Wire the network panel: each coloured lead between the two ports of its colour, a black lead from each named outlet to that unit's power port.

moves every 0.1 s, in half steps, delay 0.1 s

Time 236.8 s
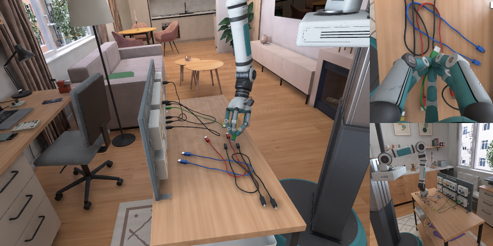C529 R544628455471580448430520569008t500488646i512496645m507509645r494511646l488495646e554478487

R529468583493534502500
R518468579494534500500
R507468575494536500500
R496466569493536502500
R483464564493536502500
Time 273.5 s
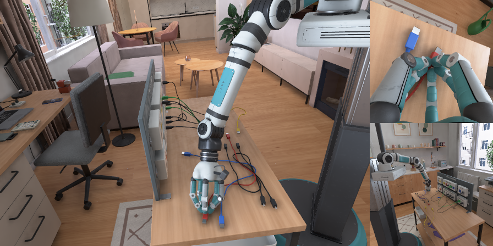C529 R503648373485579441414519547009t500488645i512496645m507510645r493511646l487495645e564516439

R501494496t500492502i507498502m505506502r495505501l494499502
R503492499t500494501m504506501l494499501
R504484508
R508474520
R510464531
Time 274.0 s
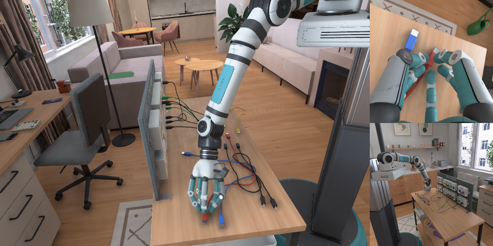C529 R503645373485579441414519547024t500480647i519494647m512516646r488516647l481494646e564513439

R513458541
R517462553500498500500
R517472557
R512486538
R506496513
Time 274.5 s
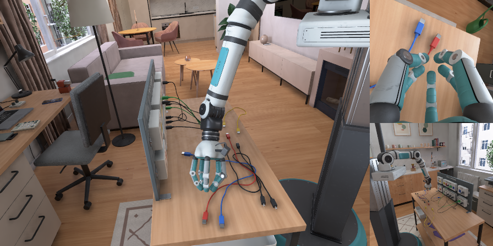C529 R506635386485579441414519547025t500480647i519494647m512517646r488516647l480493646e560498444

hold
hold
hold
R519484507500508500500
R534470512500518500500
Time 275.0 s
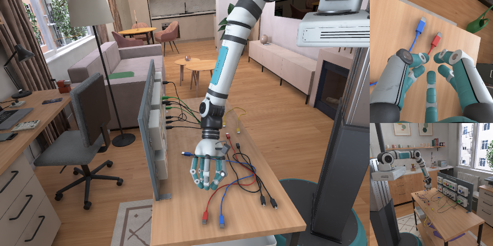C529 R507635386485579441414519547025t500480647i519494647m512517646r488516647l480493646e560497444

R534470517499528502500
R531480520499536502500
R529484519500540500500
R529486521500542500500
R527488525500542500500
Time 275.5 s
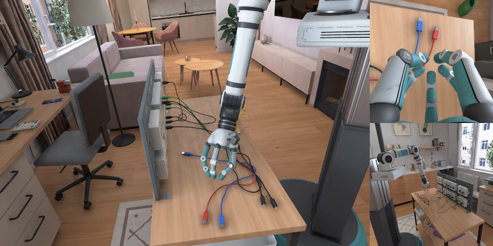C529 R515628391467579448432519571025t500480647i519494647m512517646r488516647l480493646e564484441

R528490529500546500500
R531490532500550500500
R532490535500554500500
R531492537502556501500
R531494539502556501500
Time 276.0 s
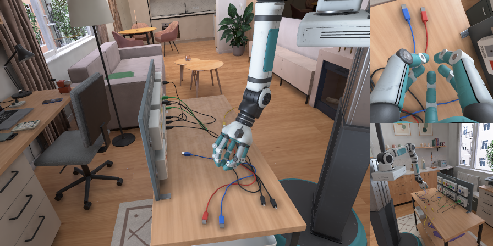C529 R522625400448579468471519594025t500480647i519494647m512517646r488516647l480493646e570477433

R531494539499556502500
R530496541499556502500
R530498541500556500500
R528500540500558500500
R527500537502558501500
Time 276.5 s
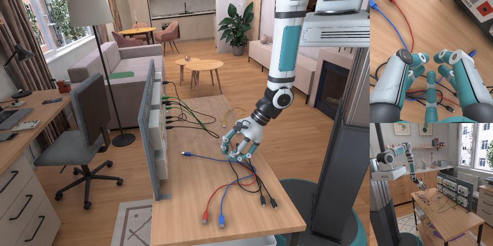C529 R530624412439579498521519596025t500480647i519494647m512517646r488516647l480493646e578474424

R527502537502556501500
R524504539500556500500
R524504540500556500500
R524506540499556502500
R524508540500556500500
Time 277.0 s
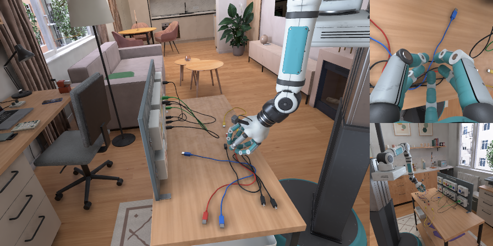C529 R537624423446579529567519572025t500480647i519494647m512517646r488516647l480493646e583475419

R522510540500556500500
R522512538500556500500
R521514537500556500500
R519516537500556500500
R517520536500556500500
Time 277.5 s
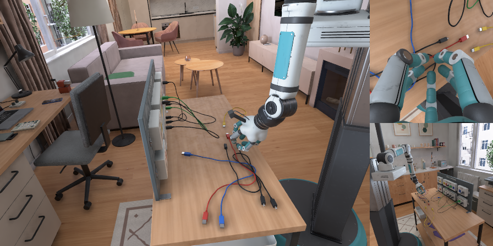C529 R543627434468579552594519529025t500480647i519494647m512517646r488516647l480493646e581479419

R516524531502556501500
R515530529501556498500
R513536524500546500500
R508544518500530500500
R507536511500516500500
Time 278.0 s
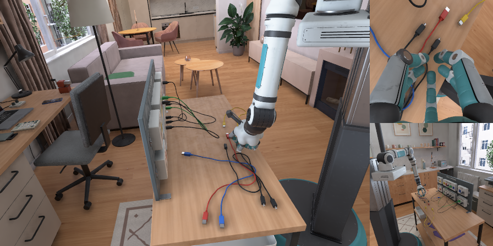C529 R547633441494579561597519485025t500480647i519494647m512517646r488516647l480493646e575488424

R502518505
hold
hold
R502500501
R501504509
R501512526500502500500
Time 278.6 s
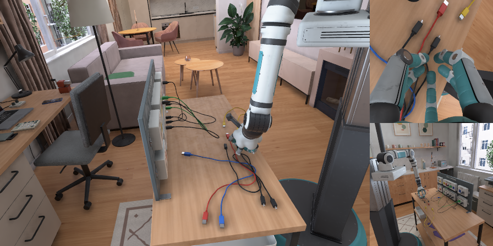C529 R548638442499579562596519478025t500480647i519494647m512517646r488516647l480493646e573493425

R500520540
R499526544500502500500
R498528540
R499528532499502502500
R501526522
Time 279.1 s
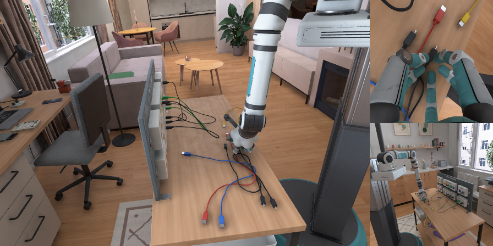C529 R547644452500579562595519476025t500480647i519494647m512517646r488516647l480493646e569497429

R503522516
R502514507
R502508505
R503506503
Rl498501501
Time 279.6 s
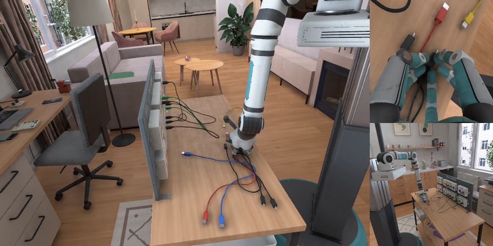C529 R547648455499579561595519476024t500480647i519494647m512517646r490516646l482493646e568500431

R503506503501500498500t500504500i496501500m498498500r501498501l501502501
Rt500505500i495501500m498496500r501497501l502502501
Rt500505500i495501500r501496501l503502501
Rt500501499i498500499r500499500l500502500
Rt500504498i494502497m497496498r502495498l504503498
Rt500501500i499501500m498498500r500499500l501502500
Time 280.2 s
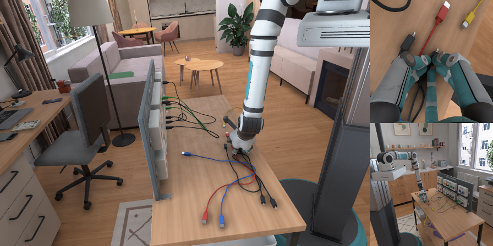C529 R547648455500579561595519476015t500485646i515495646m510513646r492512647l486494646e568500431

R503502503t500502501i498501501l499501501
R503500503t500501500i499500500m499499500r501498499l501502499
R503498503t500503499i496501498m497497498r503495498l505503498
R501496503t500503498i496501497m497496498r503494497
R502492501
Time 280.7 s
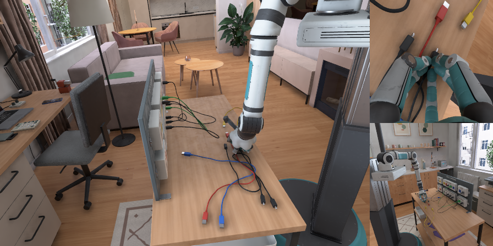C529 R547647455500579561595519476010t500487646i511496646m507510646r493512646l487494646e568500431

R502488501i497501499
R502484501m499498499
R502480501
R502476501
R502470501
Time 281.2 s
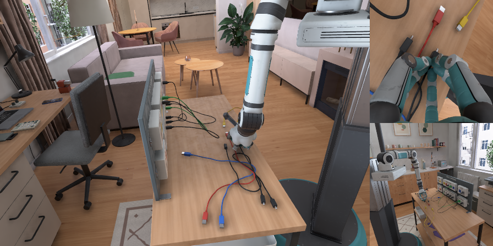C529 R547643455500579561595519476009t500488646i511496646m507510645r493511646l488494646e568496431

R500474500
R502488501
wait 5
R502502501
hold
hold
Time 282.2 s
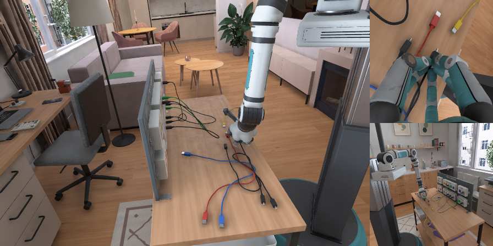C529 R547639455500579562595519476009t500488646i511496646m507510645r493511646l488494646e568492431

R501478498
R499454496
R497432490
R494418487
R485408484
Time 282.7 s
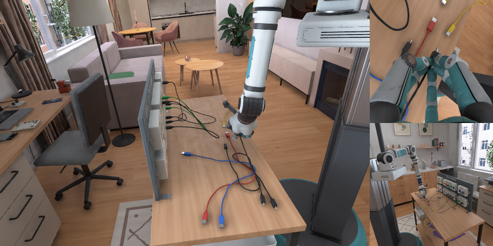C529 R546627453500579561595519476009t500488646i510496646m507510645r493511646l488494646e569483432

R478406479
R467408473
R457416467
R442430460
R434448455500498500500
